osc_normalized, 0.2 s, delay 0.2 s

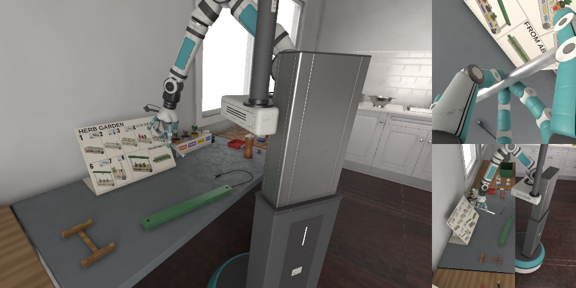R 412 408 211, 19 19 -96, 43 -90 -10, 12, tips 0 -13 146, 89 -29 145, 8 12 145, -8 12 146, -89 -29 145. Base. Camera -609 538 547, 87 -35 -35, -36 -93 4

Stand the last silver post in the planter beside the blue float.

[0.193, -0.170, 0.008, 0.064, -0.104, -0.027, 0.82, 0.000, 0.004, -0.011, 0.000, 0.000, 0.000, 0.008, 0.006, 0.001, -0.007, 0.000, -0.006, 0.000, 0.000, 0.000, 0.000, 0.000, 0.000]
